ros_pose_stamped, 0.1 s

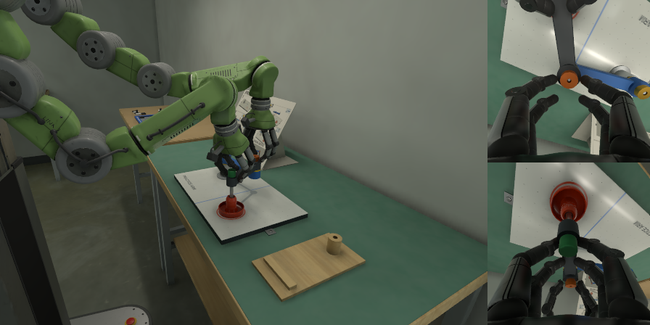R 531 -95 131, 28 25 -93, -66 75 0, 19, tips 19 -17 147, 18 18 147, -18 15 146, -18 -14 146. L 627 -11 145, 0 0 -100, -56 83 0, 34, tips 19 25 146, 18 -25 146, -18 -25 147, -18 25 147. Base. Camera 311 -795 461, 30 88 -38, 95 -31 2
right_pose: {position: {x: 0.5313, y: -0.0948, z: 0.1306}, orientation: {x: -0.346, y: 0.919, z: 0.069, w: 0.176}}
right_gripper: {position: 0.0193}
right_thumb: {thumb_x: 0.0186, thumb_y: -0.0172, thumb_z: 0.1468}
right_index: {index_x: 0.0184, index_y: 0.0181, index_z: 0.1473}
right_middle: {middle_x: -0.0184, middle_y: 0.0152, middle_z: 0.1460}
right_ring: {ring_x: -0.0184, ring_y: -0.0135, ring_z: 0.1461}
left_pose: {position: {x: 0.6272, y: -0.0106, z: 0.1451}, orientation: {x: -0.295, y: 0.955, z: 0.000, w: 0.001}}
left_gripper: {position: 0.0343}
left_thumb: {thumb_x: 0.0187, thumb_y: 0.0249, thumb_z: 0.1464}
left_index: {index_x: 0.0184, index_y: -0.0254, index_z: 0.1462}
left_middle: {middle_x: -0.0184, middle_y: -0.0245, middle_z: 0.1467}
left_ring: {ring_x: -0.0184, ring_y: 0.0249, ring_z: 0.1467}
base: {forward: 0.0000, left: 0.0000, turn_left: 0.000}

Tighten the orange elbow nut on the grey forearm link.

right_pose: {position: {x: 0.5315, y: -0.0956, z: 0.1328}, orientation: {x: -0.342, y: 0.919, z: 0.070, w: 0.181}}
right_gripper: {position: 0.0043}
right_thumb: {thumb_x: 0.0192, thumb_y: 0.0091, thumb_z: 0.1347}
right_index: {index_x: 0.0184, index_y: -0.0198, index_z: 0.1280}
right_middle: {middle_x: -0.0184, middle_y: -0.0228, middle_z: 0.1190}
right_ring: {ring_x: -0.0194, ring_y: 0.0215, ring_z: 0.1231}
left_pose: {position: {x: 0.6204, y: -0.0054, z: 0.1451}, orientation: {x: -0.533, y: 0.846, z: 0.000, w: 0.000}}
left_gripper: {position: 0.0344}
left_index: {index_x: 0.0184, index_y: -0.0255, index_z: 0.1461}
left_middle: {middle_x: -0.0184, middle_y: -0.0248, middle_z: 0.1468}
left_ring: {ring_x: -0.0184, ring_y: 0.0242, ring_z: 0.1459}
base: {forward: 0.0001, left: 0.0000, turn_left: 0.000}
